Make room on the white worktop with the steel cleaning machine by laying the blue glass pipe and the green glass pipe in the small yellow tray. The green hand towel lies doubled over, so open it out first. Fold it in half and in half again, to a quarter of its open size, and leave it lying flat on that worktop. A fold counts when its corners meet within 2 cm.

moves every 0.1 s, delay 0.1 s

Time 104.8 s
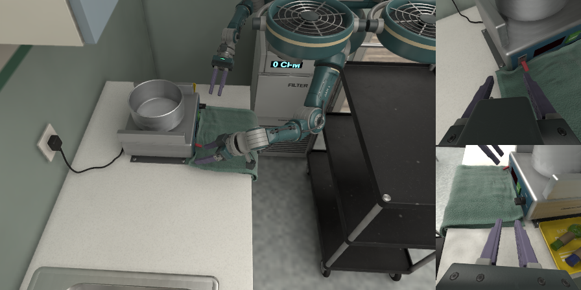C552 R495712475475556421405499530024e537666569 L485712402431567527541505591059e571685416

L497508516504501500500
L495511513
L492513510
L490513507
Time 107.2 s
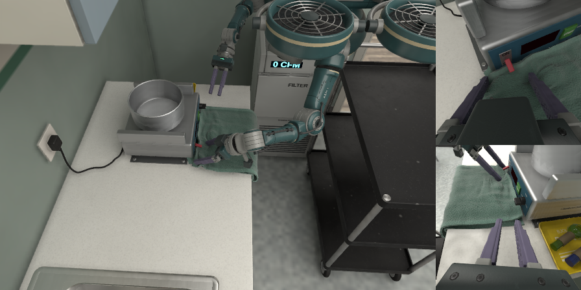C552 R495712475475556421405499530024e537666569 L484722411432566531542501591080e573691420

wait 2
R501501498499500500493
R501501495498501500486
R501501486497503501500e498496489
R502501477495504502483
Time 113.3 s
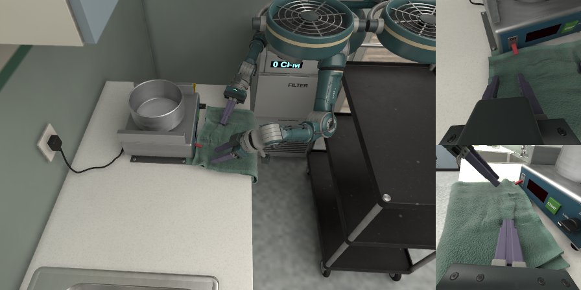C552 R503722444461539417409499542000e550687543 L496718405431570520528500596036e583693419

L501510499
L501505500
L501502500
L502501500
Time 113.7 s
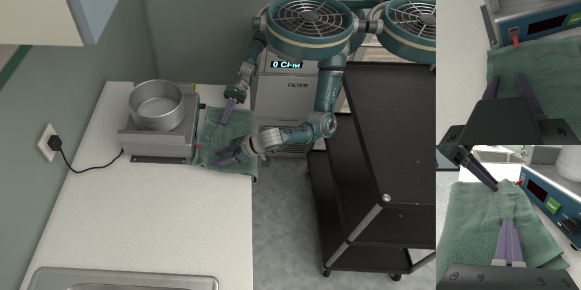C552 R503722444461539417409499542000e550687544 L496722404431570519527500596036e584695420

L504501499
L507501499
L510501498
L511501498
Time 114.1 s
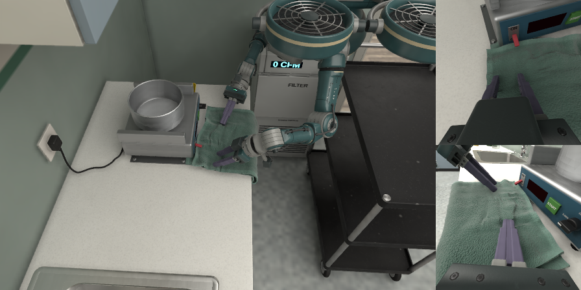C552 R503722444461539417409499542000e550687544 L497722404431570519527500596036e585695420

L511501498
L510501498
L510501498
L509501498
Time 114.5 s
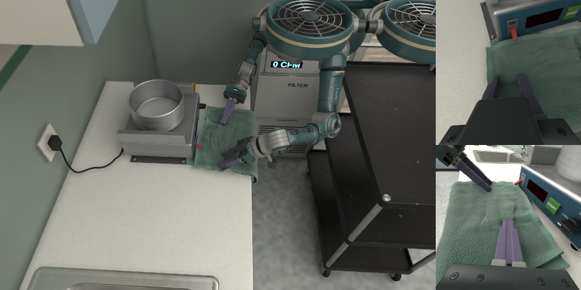C552 R503722444461539417409499542000e550687544 L502722403431570519527500596036e588695420

L507501499
hold
L502501500
hold
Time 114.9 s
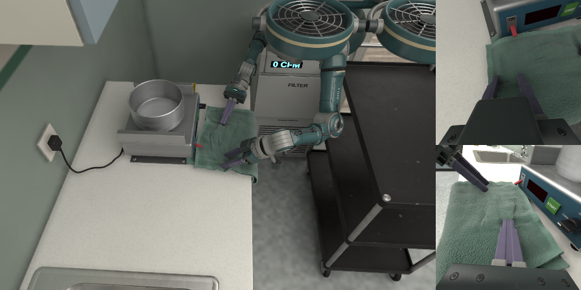C552 R503722444461539417409499542000e550687544 L504722402431570519527500596036e590696421

hold
L501500500
L501498500
L500494500
L499489501
L495485503500499499500
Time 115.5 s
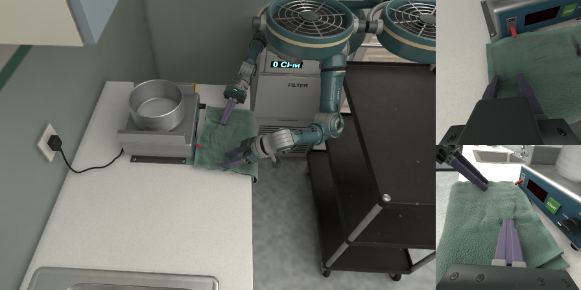C552 R503722444461539417409499542000e550687544 L504721402432570519527500596036e590695420

L491484506500498497500
L485486510501497495500
L481489514501496493497
L478494515501495491500
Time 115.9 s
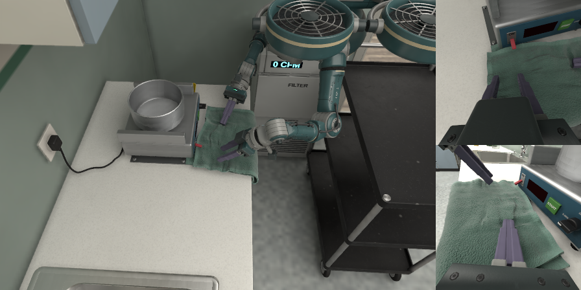C552 R503722444461539417409499542000e550687543 L500715405435574518524498597036e586693418

L477498516500494490500
L477501515500495490500
L480502513500495491500
L486501508500497494500
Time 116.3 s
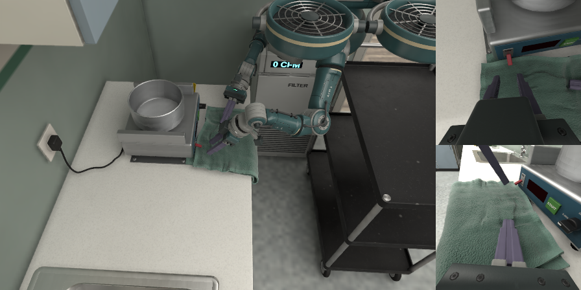C552 R503722444461539417409499542000e550687543 L491714411445582513516495599033e575687416

L493500505500498497500
hold
hold
hold
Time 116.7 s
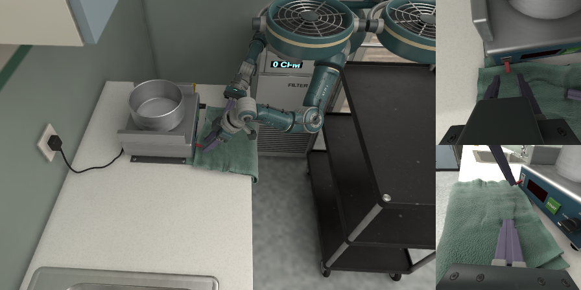C552 R503722444461539417409499542000e550687543 L488714413448585511513495599033e569685416

L499501501500500499500
L497502501499500498500
L494504502498499494500
L492506502496498491500
L490507502496498490500
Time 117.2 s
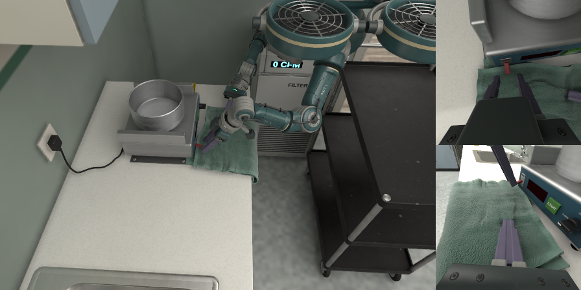C552 R503722444461539417409499542000e550687544 L487715413451586510513496599033e567684417

L491509502496498491500
L493511502497499494500
L496513501
L497512500
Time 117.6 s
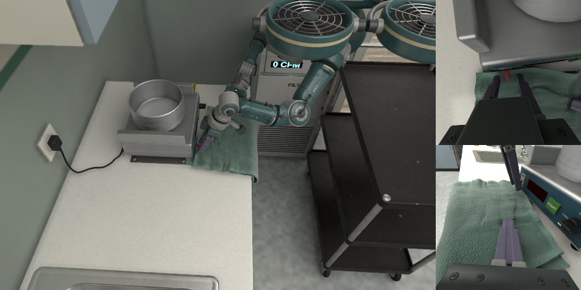C552 R503722444461539417409499542000e550687543 L483719414461592504510500599033e558681420

L497510500
L496505501
L496502501500500500497
hold
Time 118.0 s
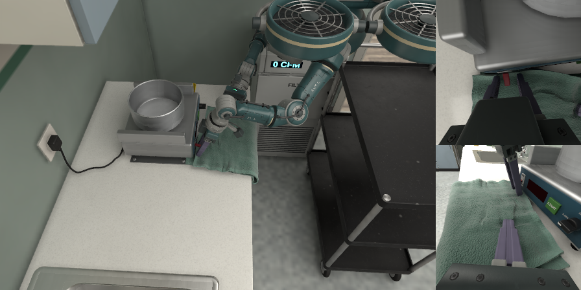C552 R503722444461539417409499542000e550687543 L482722414462592504510500599033e557682422

hold
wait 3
L499500500
L499499500500500500503
L500497500
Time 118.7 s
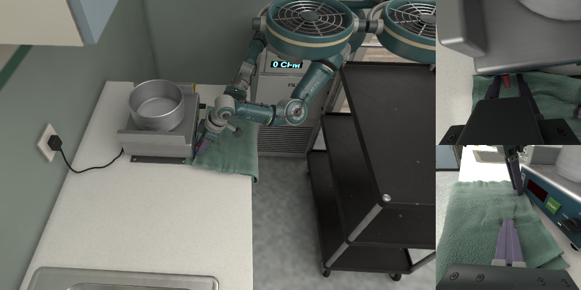C552 R503722444461539417409499542000e550687543 L481722414462592504510500599030e557682422

L502495500
L505493499500501502500
L509492499501501504493
L513491498501502507500
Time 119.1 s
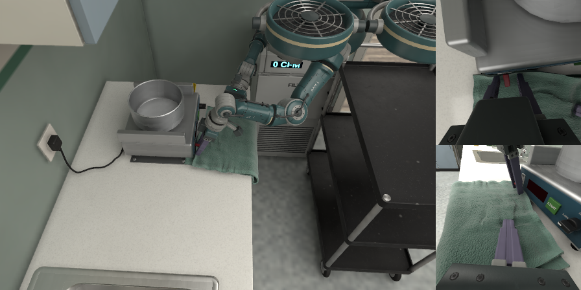C552 R503722444461539417409499542000e550687543 L482721414461592504510500599033e557682421

L515490498502502508483
L516490495502503509500
L515491491502504510478
L515493485502506512500
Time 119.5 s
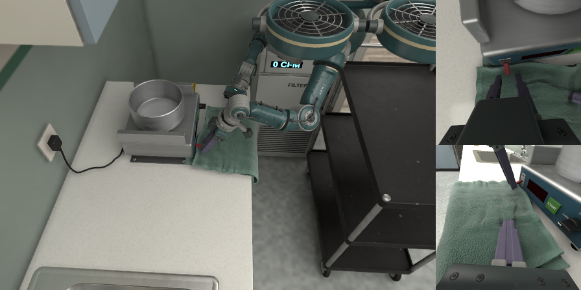C552 R503722444461539417409499542000e550687544 L487717413452587507513499599022e567684416

L514495481502507513487
L511497477502507513500
L509500476502508512500
L507501476502508510500
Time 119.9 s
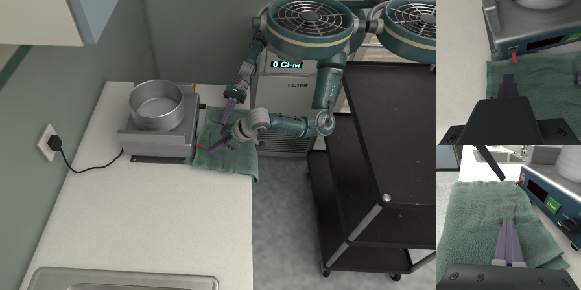C552 R503722444461539417409499542000e550687544 L493714406438577514522499598000e579687414

L505502479501507508500
L503502485501505505500
L502502492
L501501497
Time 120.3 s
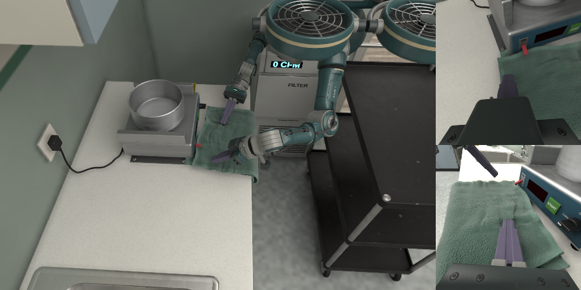C552 R503722444461539417409499542000e550687544 L495715398431569523532500595000e581687414

hold
hold
hold
L498501501
L495501502
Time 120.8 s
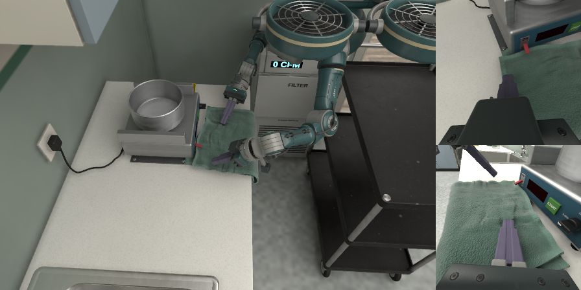C552 R503722444461539417409499542000e550687543 L495715397431569523532500595000e581686414

L488501503499500498500
L481501505499500497500
L476501506499499497500
L475503507499499497500
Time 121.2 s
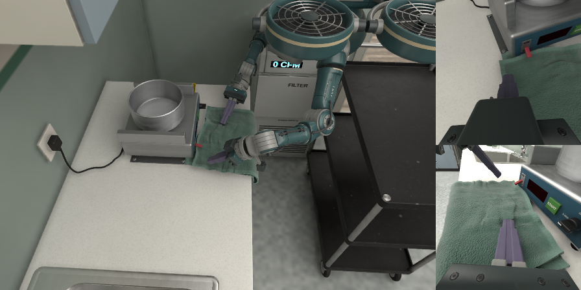C552 R503722444461539417409499542000e550687543 L490715398433571523532500595000e577685413

L476504506499499497500
L479505505499499498500
L484507504
L487509503
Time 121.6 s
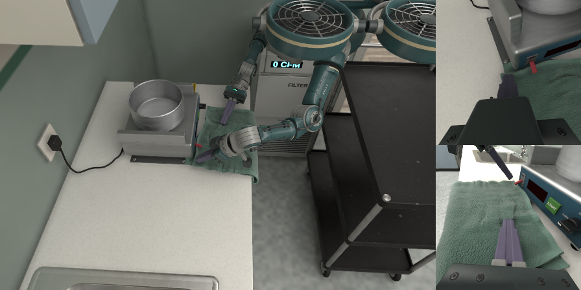C552 R503722444461539417409499542000e550687543 L481717400436574521531500595000e567682415

L491510502
L493510502
L496509501
L498506500
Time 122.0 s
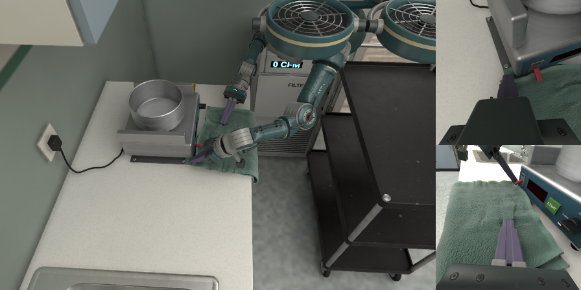C552 R503722444461539417409499542000e550687544 L477720401436574521531500595000e563682418

L499504500
L500503500
hold
L502501500
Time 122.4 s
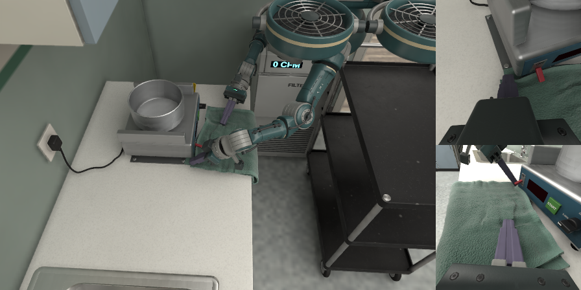C552 R503722444461539417409499542000e550687544 L476722402436574520531500595000e562682418

L504501501
L506501501
L507500501
L508501500
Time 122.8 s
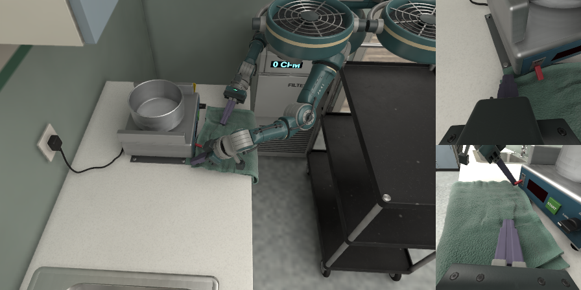C552 R503722444461539417409499542000e550687544 L477722402435574520531501595000e564683418

L508501500
L507500501
L505501501
L503501500
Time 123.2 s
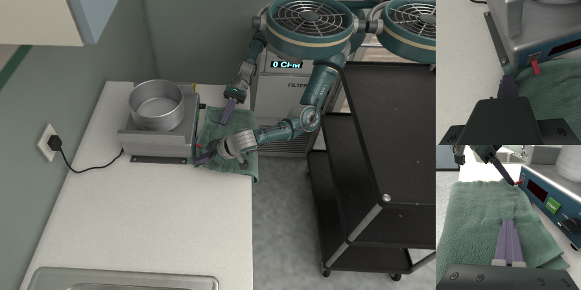C552 R503722444461539417409499542000e550687544 L480722402435574520531500595000e567684417

hold
hold
hold
L499500500
L497500500
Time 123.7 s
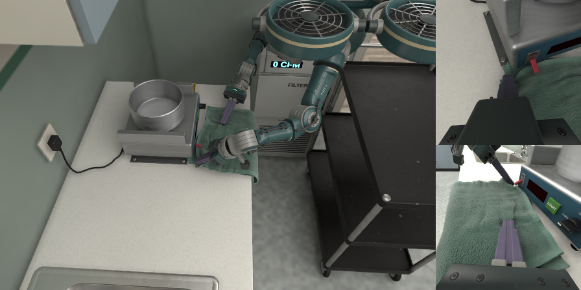C552 R503722444461539417409499542000e550687544 L480722402435573520531500595000e567684417

L495500499
L493500500
L490500500
L489500501
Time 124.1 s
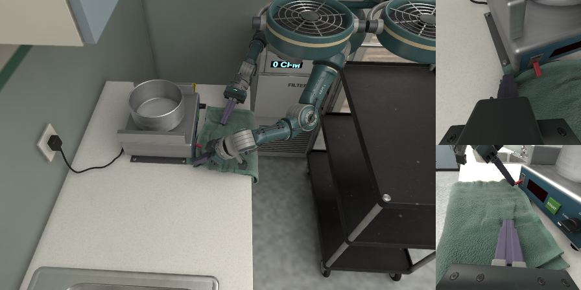C552 R503722444461539417409499542000e550687544 L478722402436574520531500595000e565683417

L489500500
L490500501
L491500501
L494500501
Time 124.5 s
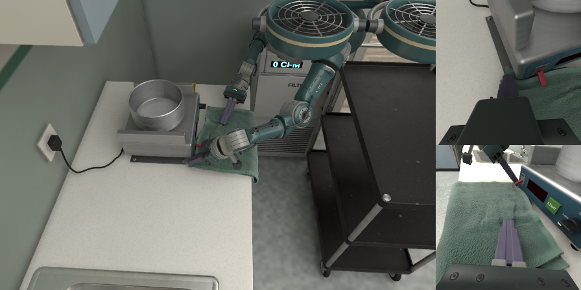C552 R503722444461539417409499542000e550687544 L474722402436574521531500595000e560681419

L497500500
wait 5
L500501500
hold
L501502500
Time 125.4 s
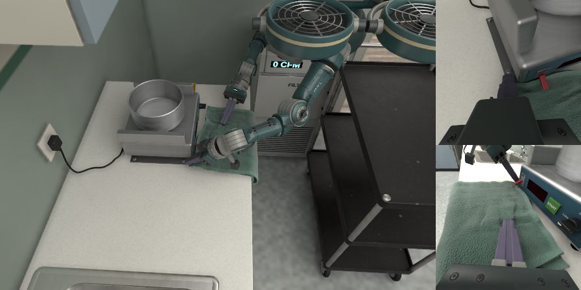C552 R503722444461539417409499542000e550687544 L473722402436574520531500595000e558680419

L504502499
L506501499
L508500499
L508500499
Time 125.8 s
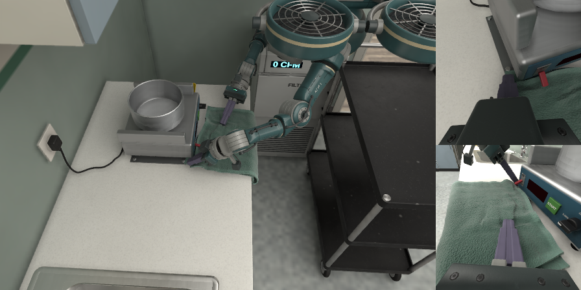C552 R503722444461539417409499542000e550687544 L474723401436574520531500595000e559681419

L508501499
L507501500
L506501500
hold
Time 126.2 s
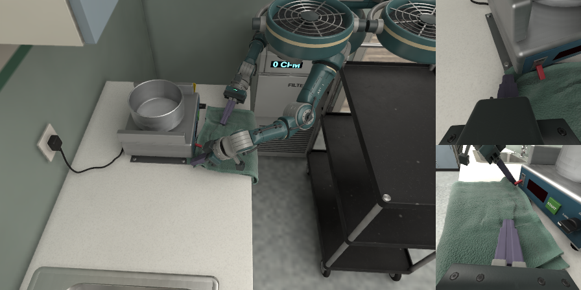C552 R503722444461539417409499542000e550687544 L477723401435574520530500595000e563682418

L501499500
L500498500500500500510
L500495499500500500506
L500492499500500500515
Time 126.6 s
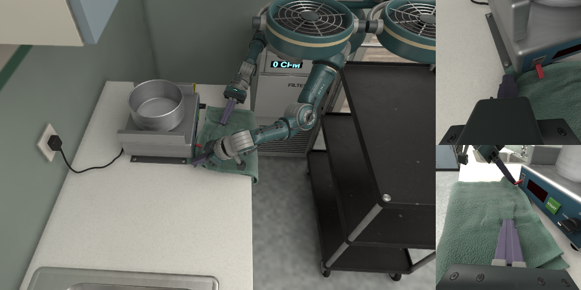C552 R503722444461539417409499542000e550687544 L477722401435574520530500595000e564683418

L501489498
L502489497500500500520
L504489495
L506490494
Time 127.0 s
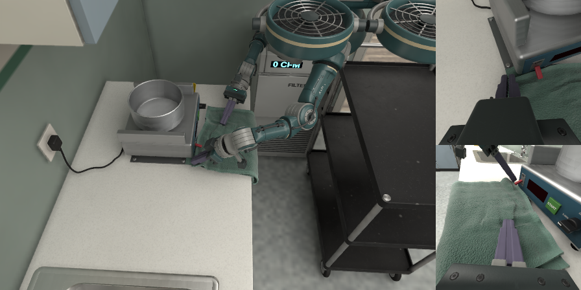C552 R503722444461539417409499542000e550687544 L478718400436574520530500595007e564681417

L507492493
L507494493
L505496496
L503498498
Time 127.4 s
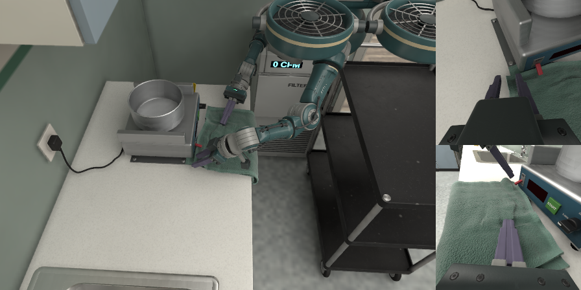C552 R503722444461539417409499542000e550687544 L480715397435574520530500595028e565680415

L501499499
hold
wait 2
R500499501
R500498501500500500510
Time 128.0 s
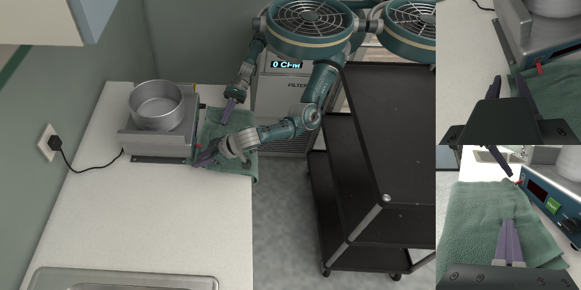C552 R503722444461539417409499542000e550687544 L481714397435574520531500595028e566679414

R499495501500501500506
R498492502500501500510
R497489505501501499500
R496488510502503499517
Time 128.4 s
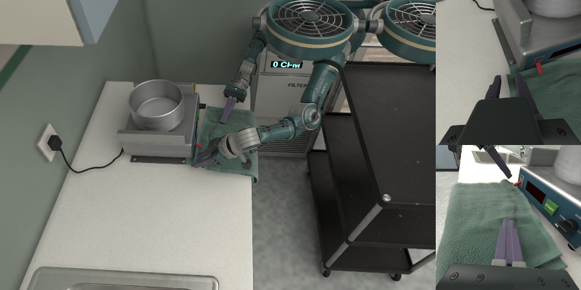C552 R502720445460539417410500543000e550688544 L481714397435574520531500595028e566679414

R495488516505505498500
R494489522506508496510
R491490526507510496500
R491493528507512496505e496499512
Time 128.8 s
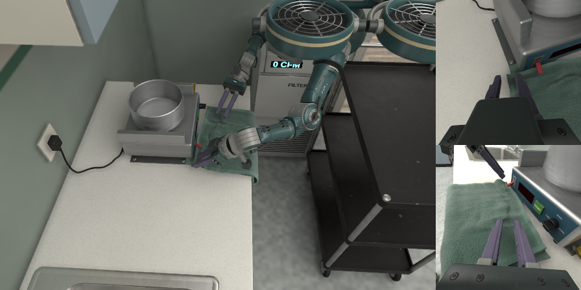C552 R501715451456545422413500549024e549688549 L481714397435574520531500595028e566679414

R490497527507513495500
R489500526506514495500
R489501524505514496500
R490502522505513496500
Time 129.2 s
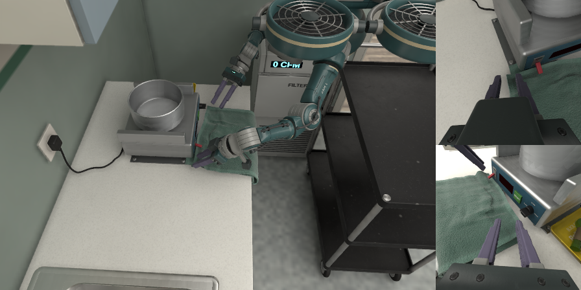C552 R497714462447555435422500563029e548688553 L481714397435574520531500595028e566680414

R493502515504509497500
R496501508502505498500
R499500503
R500500501500501500500
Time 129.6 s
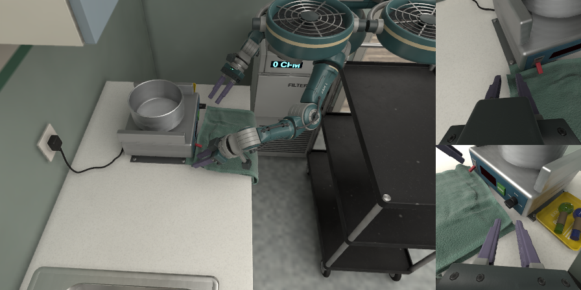C552 R494714468442560445432500573029e548688553 L481714397435574520531500595028e566680414

hold
hold
R499501499500499500497 L500501500500500500497
R498501499500499500494 L499502500500500500496
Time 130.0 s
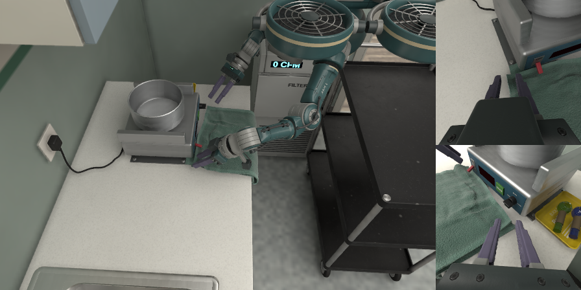C552 R494714469441560446432500574029e548688553 L481714397435574520530500595028e566680414

R494502497500498500500 L496504501
R491504495500497500493 L494506502
R488506494500496500500 L492508502
R489506494500496500500 L492509501
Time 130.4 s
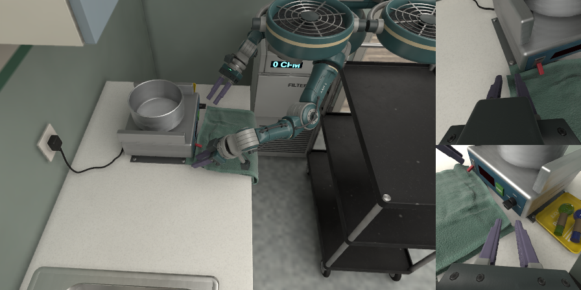C552 R492715468443560444430500572022e547687552 L480716397435574520531500595024e564680415

R491508496500497500500 L493510501
R494509497 L494510500
R497510498500499500500 L496509500
R499510498 L497508500
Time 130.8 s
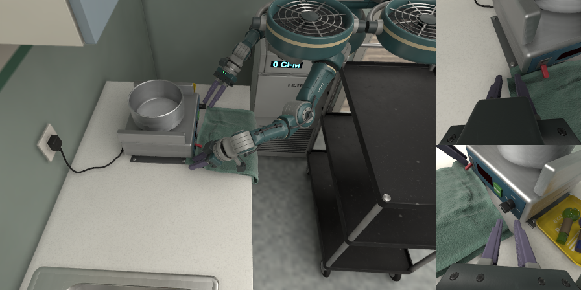C552 R488718466445560442427500569022e546685550 L477720397435574520531500595024e561679417

R499507500 L498505500
R500504500500500500493 L499503500500500500492
hold
R501501499500500500488 L500500501500500499485
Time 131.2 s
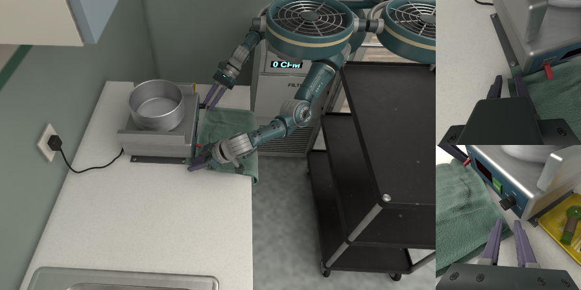C552 R487721465445560442427500568022e547686549 L476722398435574521531500595024e560679418

L501500502
R502500498500500500484 L501500503500500500481
R503500498 L501501503
R503500497 L501500504
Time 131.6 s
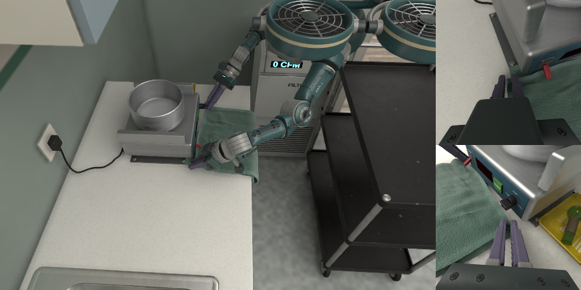C552 R488721465445560442427500568004e547686549 L476722398436574521531500595007e560680418

R503500498 L501500504
R502500498 L501501504
R502500499
hold
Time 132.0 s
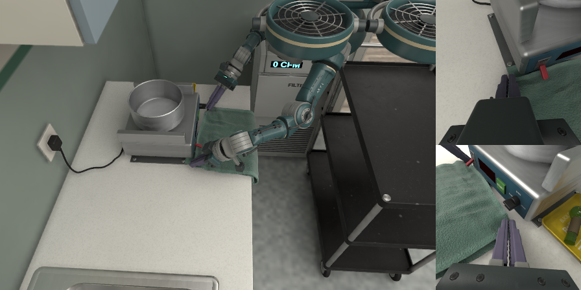C552 R489721464445560442427500568003e548686548 L476722399436574520531500595002e561681418

L501500500
hold
hold
L500500501
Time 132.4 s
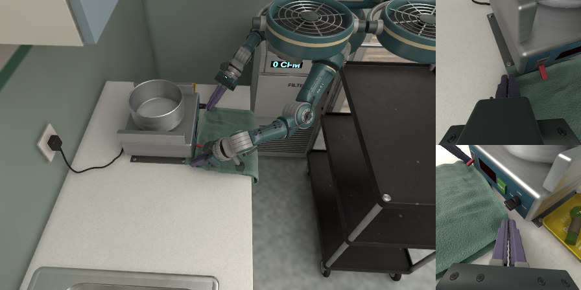C552 R489721464445560442427500568003e548686548 L477722400436574521531500595002e562681418

R500500501 L501499501
R500500503 L502499502
R501500505 L503499501
R501500506
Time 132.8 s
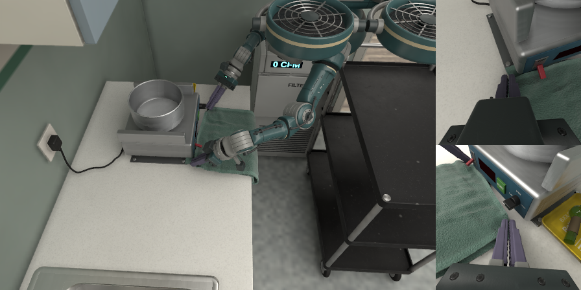C552 R489721465445560442427500568003e548686549 L477722400436574521531500595002e562682418

R501499506
hold
R501500502
hold
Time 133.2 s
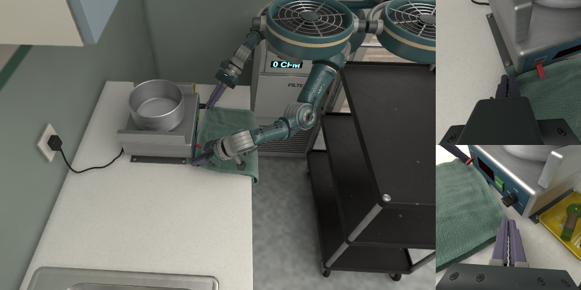C552 R489721466445560442427500568003e547687551 L478722400436574521531500595002e563682417

R500500501
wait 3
R500500501
R500500502
R501501503
R501501503
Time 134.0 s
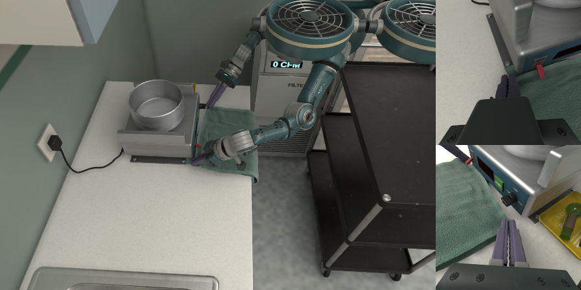C552 R489721467445560442427500568003e547687551 L477722400436574521531500595002e563682417

R501500503
hold
R500500502
hold
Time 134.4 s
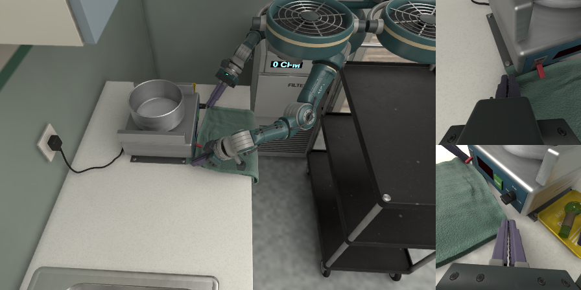C552 R490721468445560442427500568003e548688553 L477722400436574521531500595002e563682417

hold
hold
L499500500
hold
L497500501
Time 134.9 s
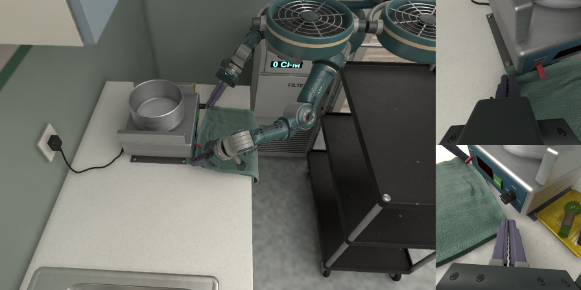C552 R490721468445560442427500568003e548688553 L477722400436574521531500595002e563682417

L495500501
L493500501
L494500500
L496500500
